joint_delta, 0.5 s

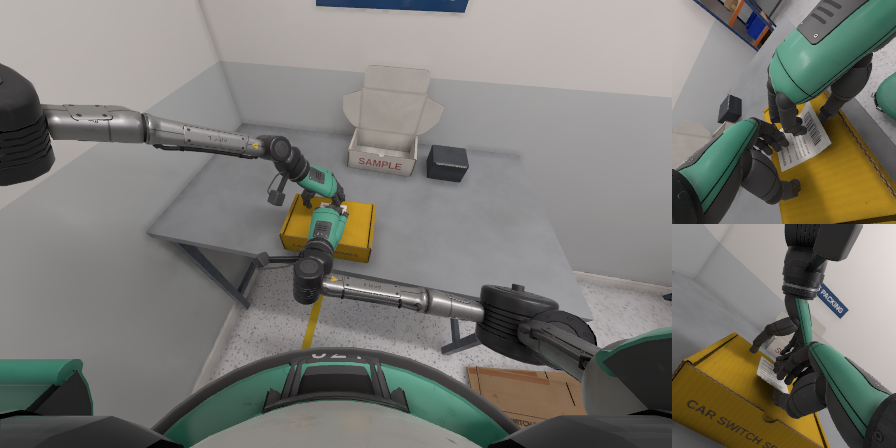R joints 34 16 -80 106 -37 -95 84, 432 23 953, 55 -14 -83, 82 -13 56, 15, tips 15 32 124, 20 62 125, 4 62 125, -13 62 121, -28 65 109. L joints 100 28 -125 87 -56 29 120, 504 40 948, 21 8 -97, 2 100 8, 51, tips 15 -13 124, 22 -79 126, 4 -80 125, -13 -81 121, -28 -83 110. Torso joints 368. Base. Head 0 52. Camera 86 0 1417, 60 0 -80, 0 -100 0

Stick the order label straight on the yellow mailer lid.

R478494458539463445508509t499494500i501506500m500505500r500506500l500506500 L496490492490495501504502t500500500i499495501m500500500r500500500l500500500 B500500500 E499500
